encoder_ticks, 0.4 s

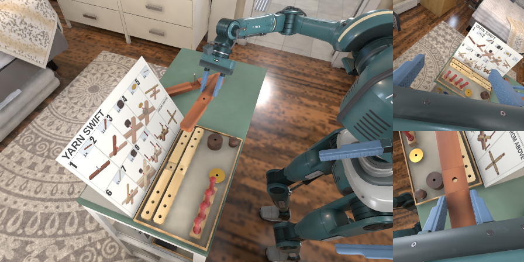R joints 54 57 -51 104 -89 70 -29, 496 -204 162, 24 54 -81, 91 -41 0, 39. L joints 40 90 22 141 -85 86 62, 336 298 463, 86 -9 -50, 1 -98 21, 110. Torso joints 443. Base. Camera 523 433 777, 1 -60 -80, -100 -5 2
2667,2702,1472,3229,1034,2848,1721,39,2500,3077,2297,3653,1079,3032,2751,110,443,0,0,2048

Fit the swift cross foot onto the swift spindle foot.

2636,2825,1521,3226,1087,2828,1721,29,2501,3077,2297,3654,1079,3033,2752,110,443,0,0,2048
